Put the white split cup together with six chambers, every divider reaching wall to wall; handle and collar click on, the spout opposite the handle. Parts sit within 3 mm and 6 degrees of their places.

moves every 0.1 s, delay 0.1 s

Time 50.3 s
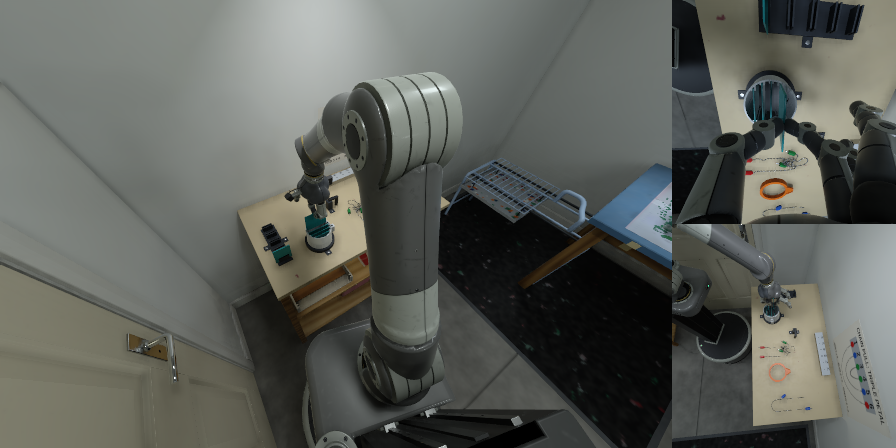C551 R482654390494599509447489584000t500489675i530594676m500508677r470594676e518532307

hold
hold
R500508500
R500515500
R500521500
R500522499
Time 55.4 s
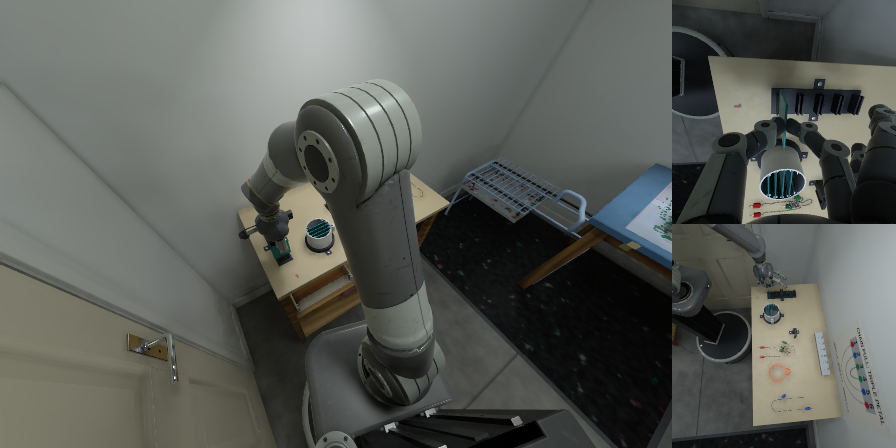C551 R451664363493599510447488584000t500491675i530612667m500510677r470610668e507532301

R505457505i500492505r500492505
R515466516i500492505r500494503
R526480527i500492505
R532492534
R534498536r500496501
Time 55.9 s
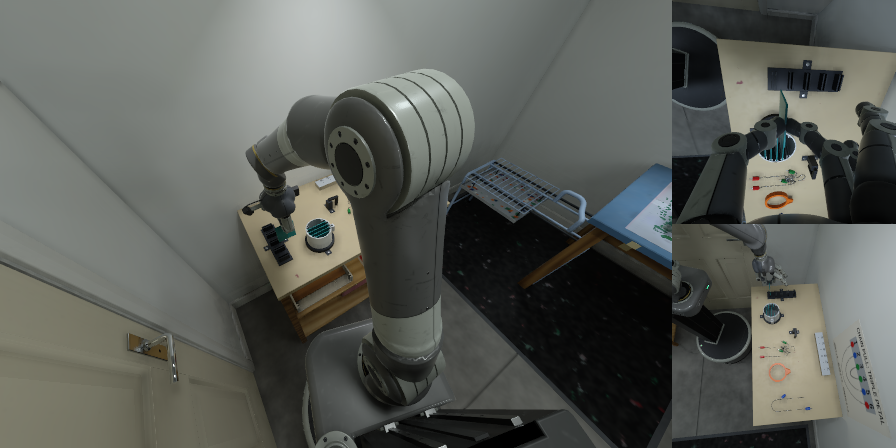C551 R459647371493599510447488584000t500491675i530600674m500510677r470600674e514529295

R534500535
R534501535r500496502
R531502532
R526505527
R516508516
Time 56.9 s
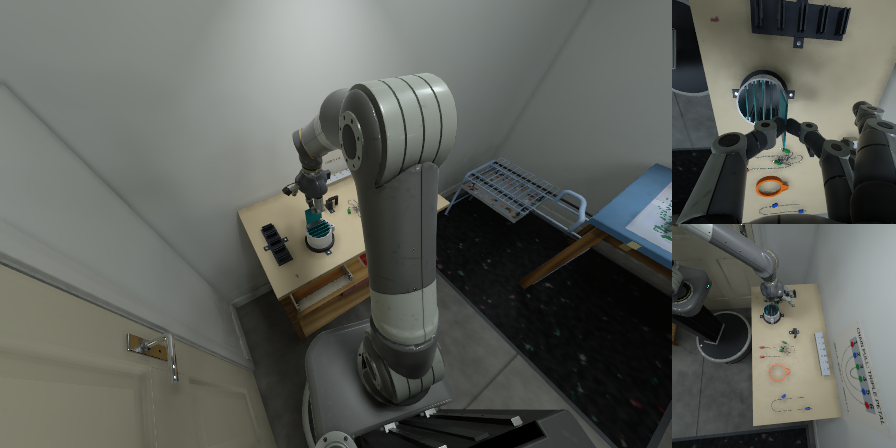C551 R480651393493599510447488584000t500491675i530598675m500510677r470595676e517533308

hold
R500501499
R501503499
R501504499
R500504500
R500505500
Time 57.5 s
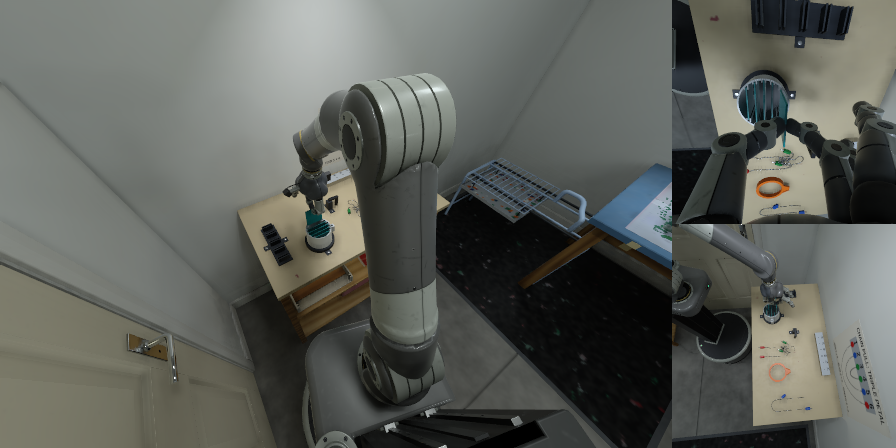C551 R480652393493599510447488584000t500491675i530598675m500510677r470595676e517533308

R500505500
R500504500
R500504500
R500503500
hold
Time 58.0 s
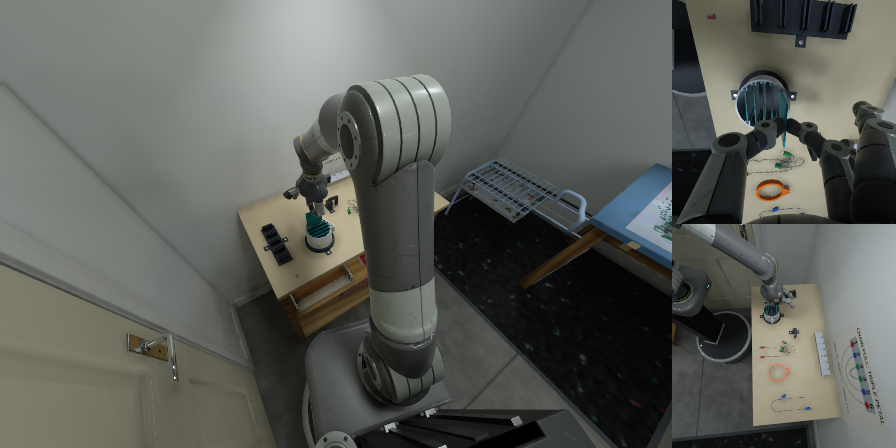C551 R480655393493599510448488584000t500491675i530598676m500510677r470595676e516533309

hold
R500507500
R500515500
R500521500
R501522500
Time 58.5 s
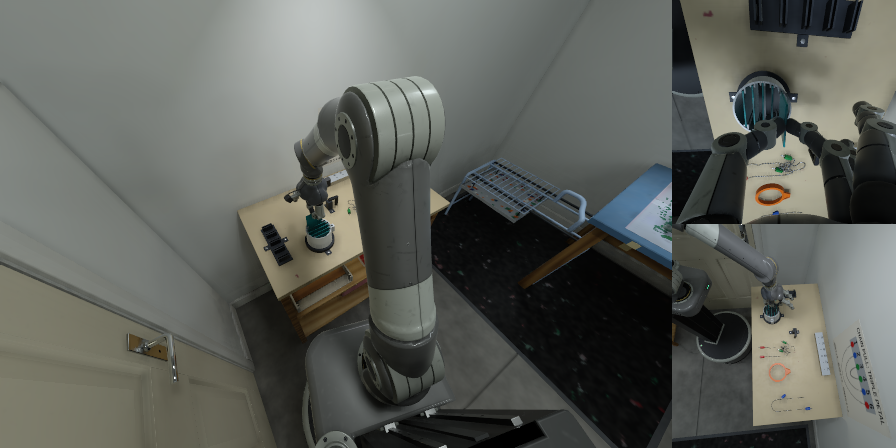C551 R480660393493599510447488584000t500491675i530598676m500510677r470595676e516534311

R501519499
R500513500t500520490m500468482
R500507500t500507497m500488495
R500504500t500499500m500501500
Rt500498500m500502500
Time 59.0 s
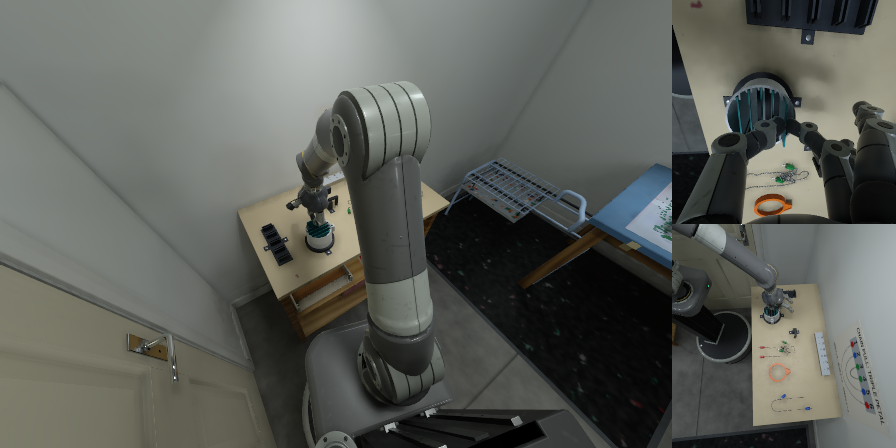C551 R480668393493599510447488584000t500490675i530598676m500510678r470595676e514537315

Rt500497500m500503500
Rt500497499m500503499
Rt500497499
Rt500497500i500505497m500501500r500505497
Rt500497501i500515491r500517491
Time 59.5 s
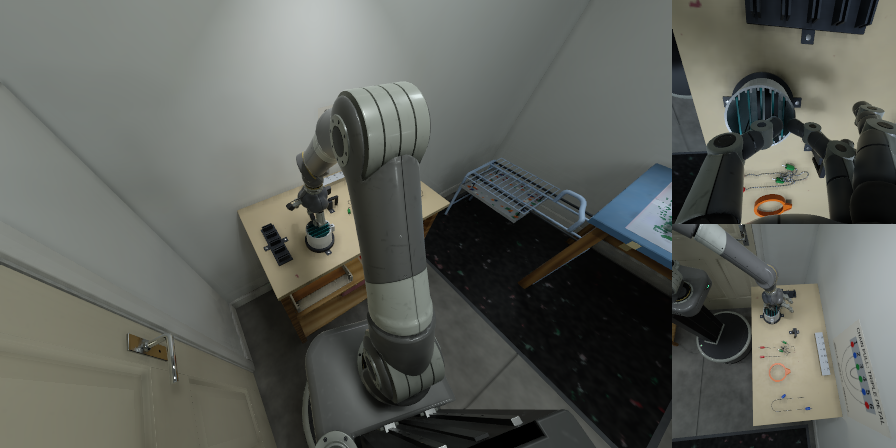C551 R480668393493599510447488584005t500486675i530598675m500515677r470595676e514537315

R500499500t500493501i500516490m500505501r500519489
R501492501t500489501i500515490m500509501r500518488
R502485505i500513490r500513490
R508486521499500501500i500510492r500511492
R514492538498500501500i500507494r500507494
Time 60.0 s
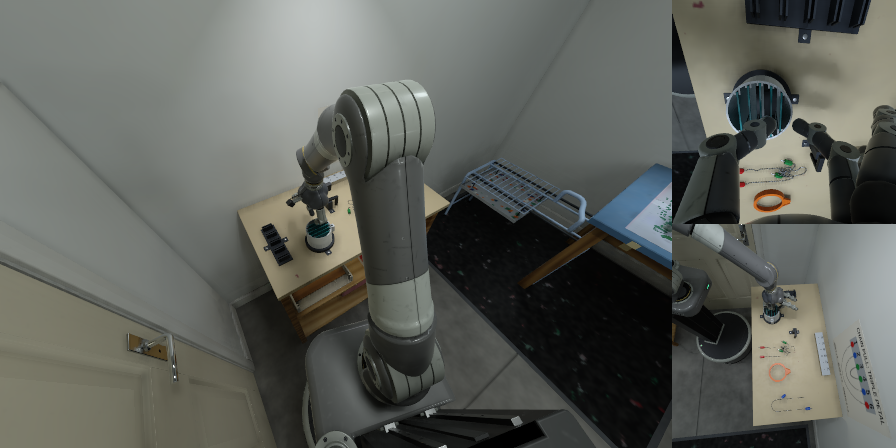C551 R481663395493599510447488584024t500476676i530619662m500523678r470619662e515536314

R517498548497500501500
R518501550497500501500i500502498r500501499
R518501550498500501500r500503497
R518503550498500500500r500503497
R516510544498500500500r500505496
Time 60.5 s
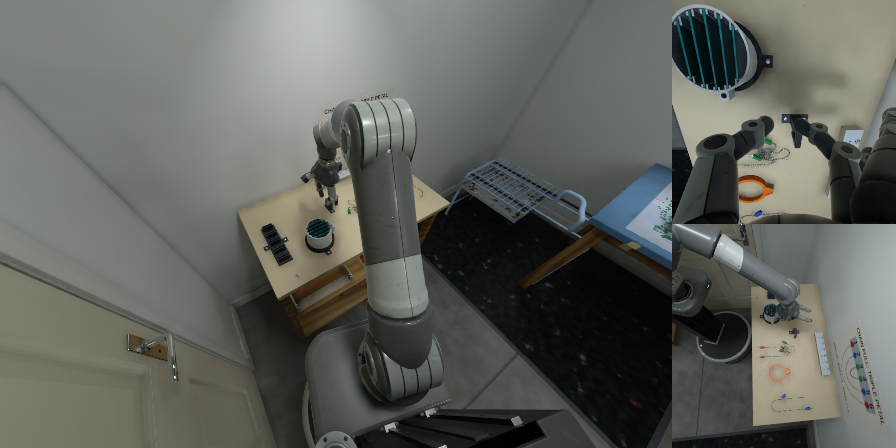C551 R490662422492600504447492585026t500474676i530624657m500524679r470621660e517547331

R512517535499500501500r500503497
R507518520
R503515507r500505496
R500509501501500500500r500505496
R500505500
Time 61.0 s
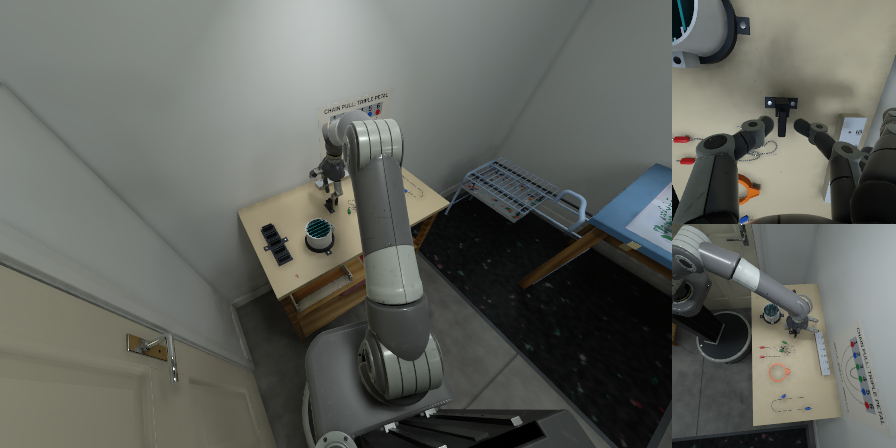C551 R495671435491600502447494585027t500474676i530624657m500524679r470621660e519561345

hold
hold
hold
hold
R500506500
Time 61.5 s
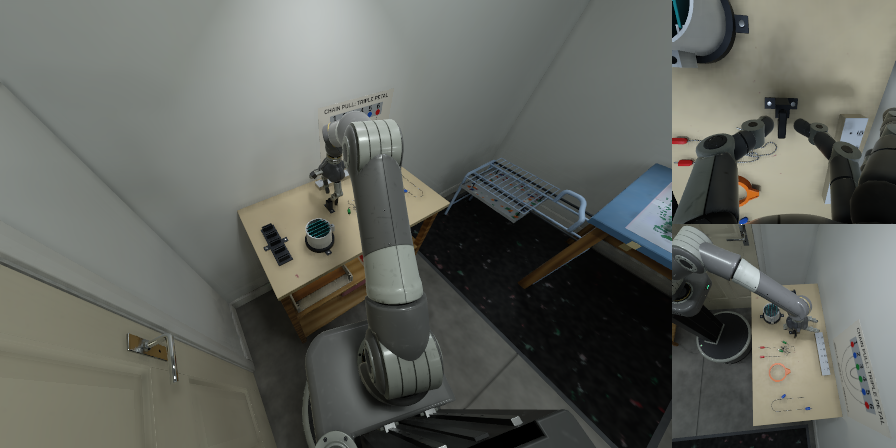C551 R495671435491600502447493585027t500474676i530624657m500524679r470625657e519561345

R500513500
R500515500
R500513499t500505500m500494500
R500508499t500506500
R500504500m500494500
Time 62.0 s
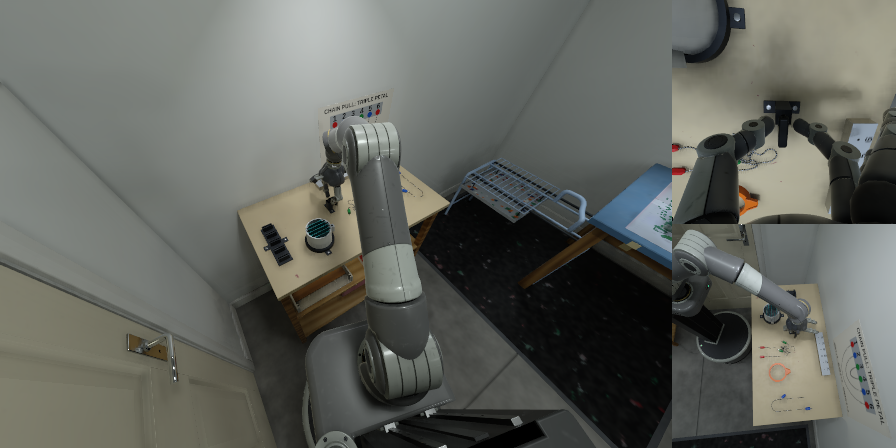C551 R495678434491600502447494585023t500476676i530624657m500521679r470625657e518564346

Rt500506499m500494499
Rt500501500m500494500
Rt500506498i500498502m500491497r500498502
Ri500496504r500497503
Rt500507498i500495504m500491497
Rm500493497r500497502
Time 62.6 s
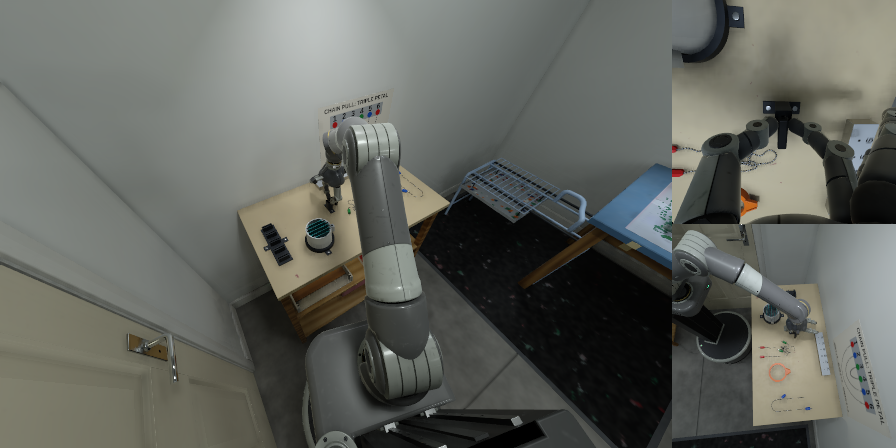C551 R495678435491600502447493585011t500480676i530623658m500515678r470624658e518564347

R500500500t500507498m500492497r500498502
R500495500i500497502m500491497
R500487500t500508497i500496503m500490496r500496503
R500479500i500496503m500489495r500497502
R501475498t500509497i500497503m500487495r500498502
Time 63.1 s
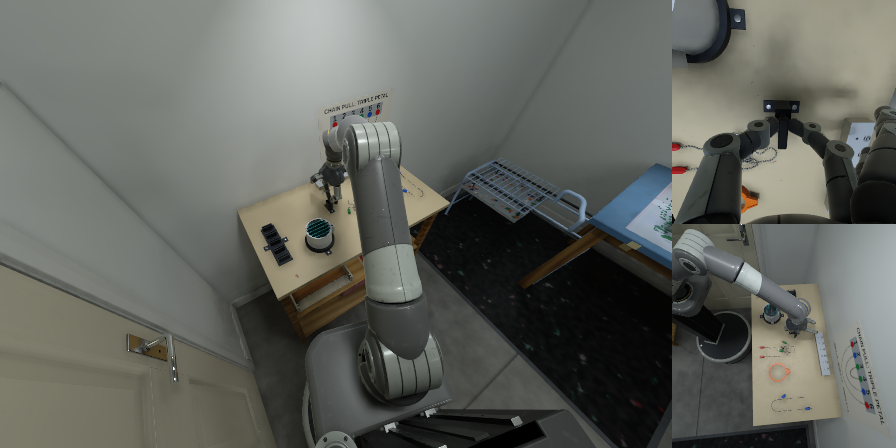C551 R495675434491600502447493585009t500482676i530617663m500515678r470620661e519563346

R501474487500500499500i500497502m500486495r500496503
R502475474t500510496i500497502m500485494
R502484461501500498500t500510496m500484493r500497502
R503495454501500497500t500511496i500498501m500483493r500497502
R503500450501500497500t500512495i500498501m500482492r500497502
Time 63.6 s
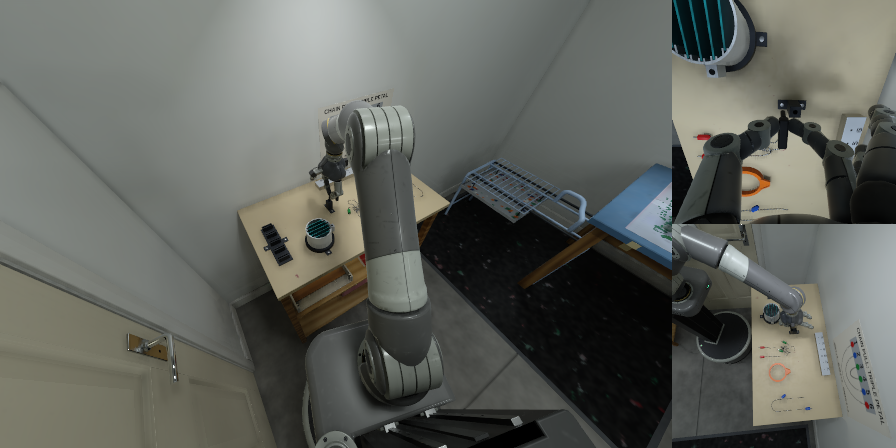C551 R496663421493600504447493585009t500483675i530612666m500514678r470614666e519547331

R504500450501500497500i500498502m500481491r500496502
R504501454501500497500t500513495i500498501m500480491r500496502
R502504461t500514494i500498502m500478490
R501508476499500498500
R501510490t500515494i500498501m500477489r500498501
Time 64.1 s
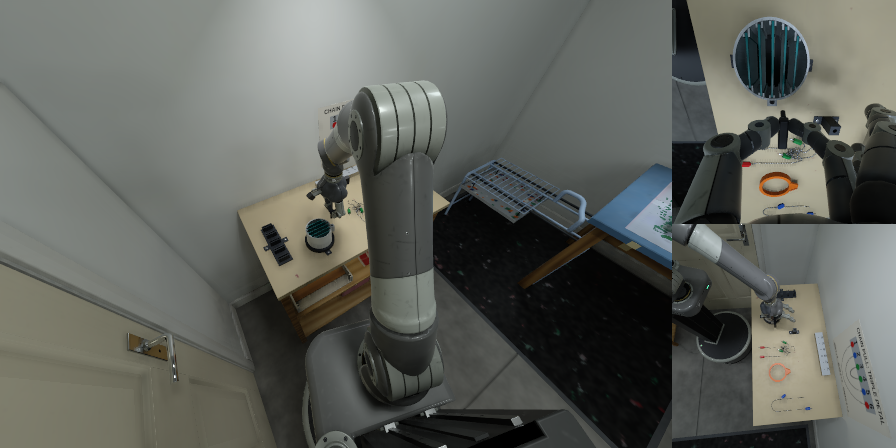C551 R498664398497600507447493585008t500483675i530609668m500514678r470609668e520536316

R500509498t500516493m500475488r500498502
R500505500
Rt500517493i500498501m500473487r500498502
hold
Rt500518492i500497502m500471486r500498501
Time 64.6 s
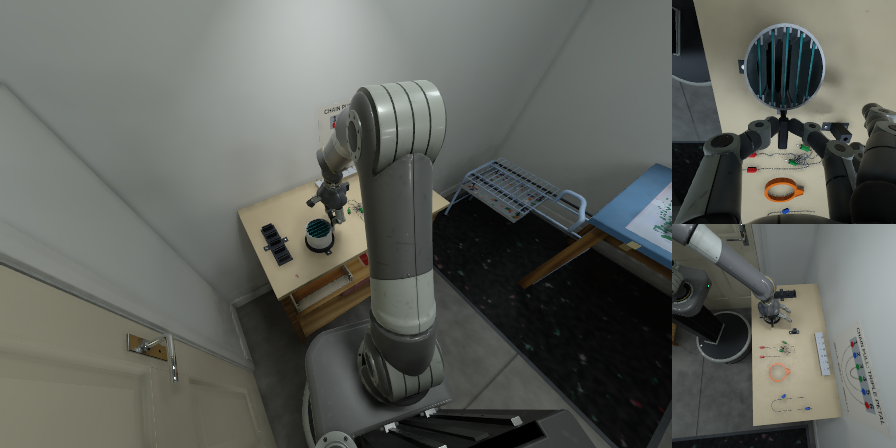C551 R498667396498600506447494585008t500483675i530607670m500514678r470607670e519537317

Rt500519491i500497502m500470485
R501500500
R501502500t500521490i500498501m500469483r500497501
R501504500500500501500i500498501m500467482
R500505500t500522490i500497501r500497502
R500505499t500522489m500466481r500498501
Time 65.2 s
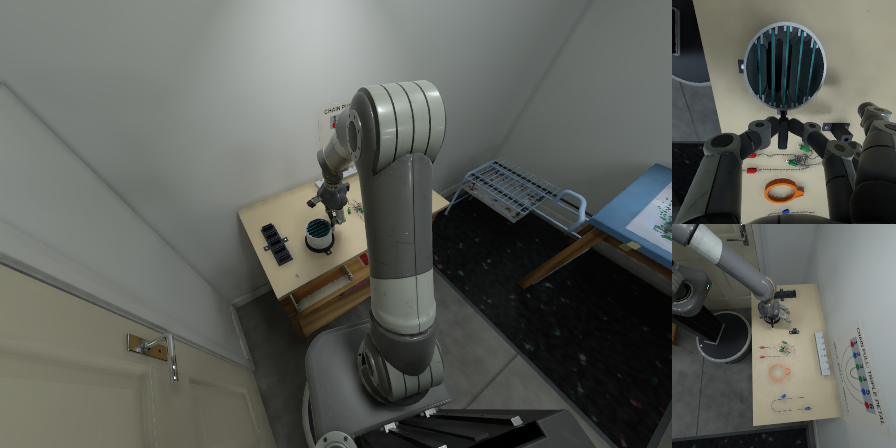C551 R498668396498600506447494585007t500483675i530603672m500514678r470603672e519537317

R500505499t500523489i500498501m500465480r500497502
R500505500i500498501m500464479
R500505500t500524488m500463478r500497501
R500505500t500525488i500497502m500462478
Rt500525487m500461477r500498501
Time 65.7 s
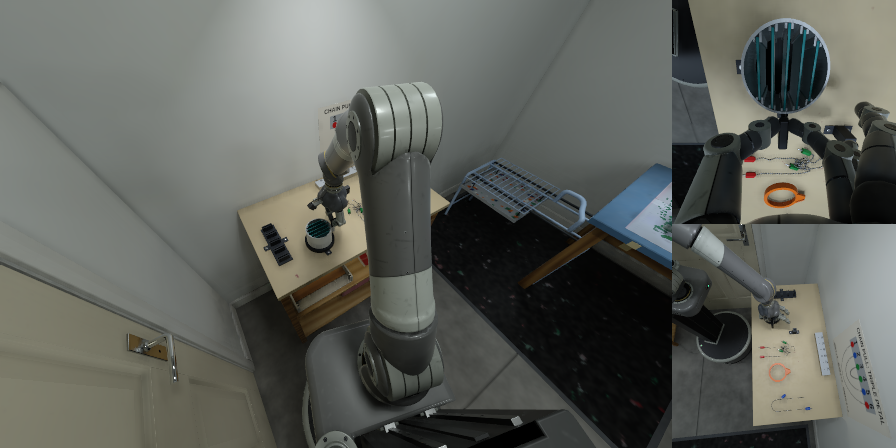C551 R498671395498600506447494585007t500483675i530599674m500514677r470599674e519538318

Rt500526487i500497501m500460476r500498501
hold
hold
R500504500i500499501r500498501
R500508500
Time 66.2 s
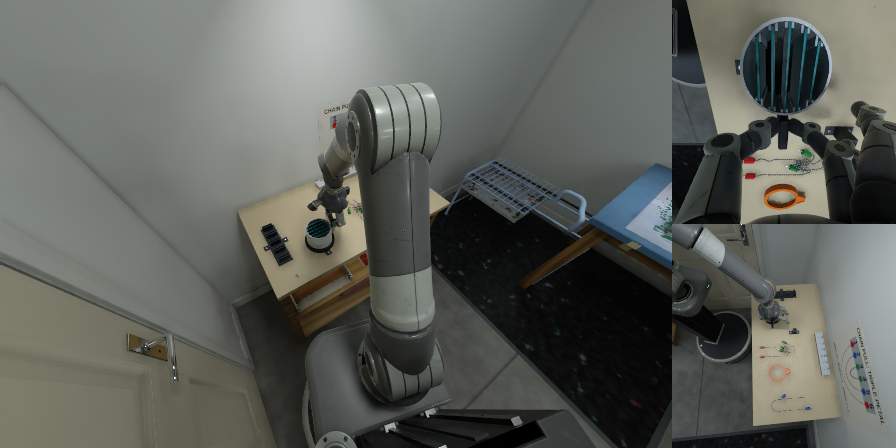C551 R498672396498600506447494585007t500484675i530596675m500514677r470596675e519538319

R500510500
R500509500
R500507500
R500508499
hold
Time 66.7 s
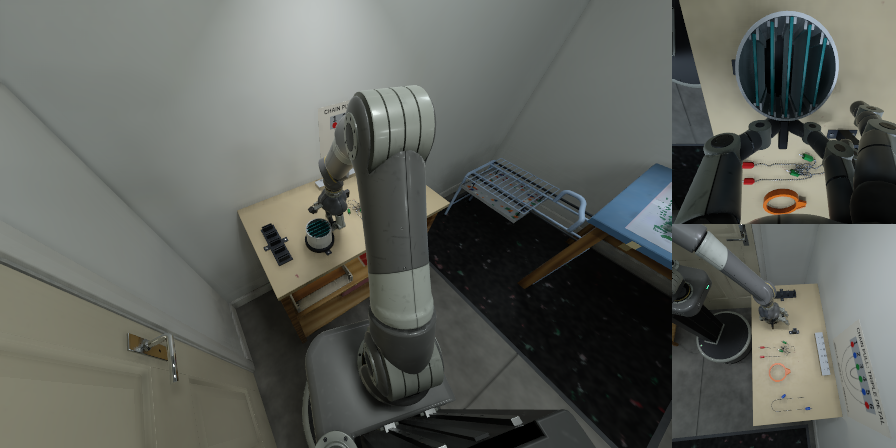C551 R498676396498600506447493584007t500484675i530595676m500514677r470595676e518540321

hold
R499503499
R499500499
R500498500
R500496500
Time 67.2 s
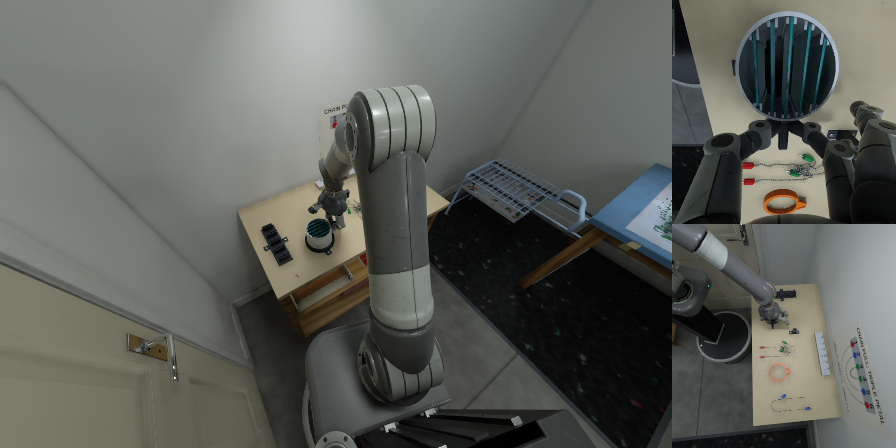C551 R498675395498600506447494585007t500484675i530595676m500514677r470595676e519539321

hold
hold
hold
R500501500t500520491m500468483
Rt500507497m500488495
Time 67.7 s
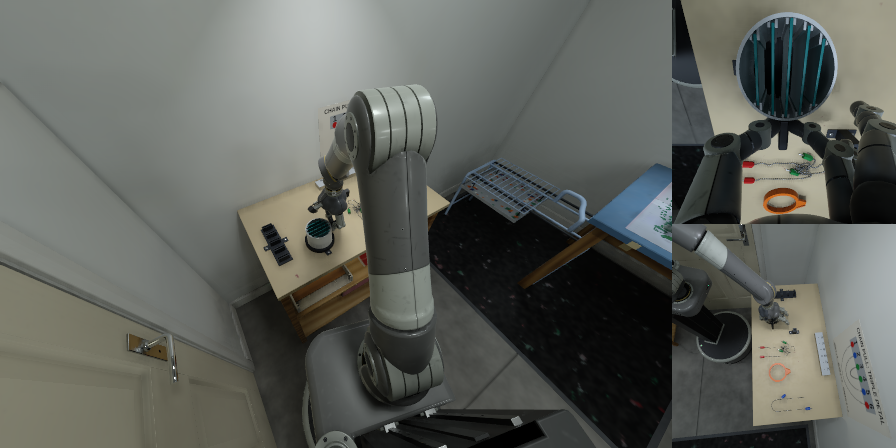C551 R498675396498600506447494585007t500484675i530595676m500514677r470595676e519539321

R500501500t500499500m500501500
Rt500498500m500502500
Rt500497500m500503500
Rt500496500m500503500
Rt500494500i500514492m500506500r500514492
